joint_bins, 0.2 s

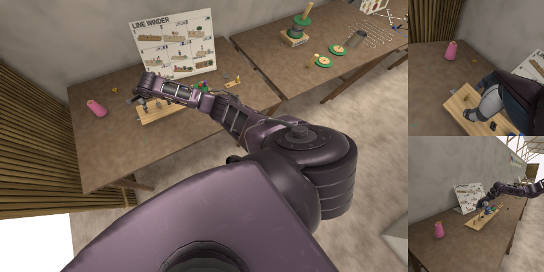R joints 46 16 -53 82 29 -65 43, 581 16 140, -3 20 -98, 99 17 0, 29, tips 12 11 104, 13 68 106, 6 37 62, -8 34 55, -18 33 50. Torso joints 792. Base. Head -30 66. Camera 103 -32 670, 35 -20 -91, -50 -87 0

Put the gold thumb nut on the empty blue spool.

140 120 113 113 143 136 103 92 128 128 128 128 128 128 128 128 128 128 128 128 128 128 128 128 128 128 128 128 128
